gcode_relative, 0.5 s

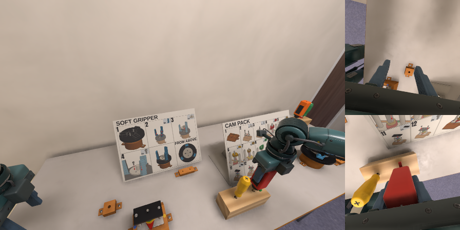R 335 -372 170, -1 -1 -100, 13 -99 0, 42. L 293 320 229, 0 2 -100, 99 16 0, 53. Base. Head -8 32. Camera 118 -13 597, 84 -12 -53, -14 -99 0

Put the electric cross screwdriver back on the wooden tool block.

T1 G91 G1 X-0.7 Y0.1 Z-0.6 A0.0 B-0.1 C0.0 S61.8
